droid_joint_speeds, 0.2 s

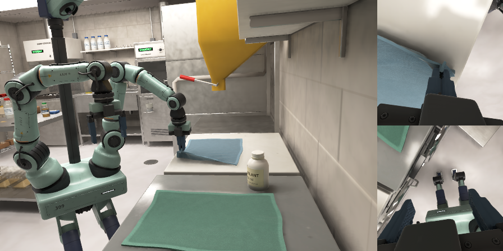R joints -47 22 1 75 -21 91 48, 294 49 1065, 0 0 -100, 0 -100 0, 94. L joints 77 -14 43 116 -14 58 -73, 182 410 917, -14 13 -98, -71 -70 1, 4. Torso joints 247. Camera 1209 -227 1294, -81 54 -22, 56 82 -7

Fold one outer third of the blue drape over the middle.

[0.00, 0.01, 0.00, -0.01, 0.00, 0.00, 0.00, 0.00, -0.22, -0.06, -0.97, -0.07, 0.86, 0.08, -1.26, 0.96, 0.000]
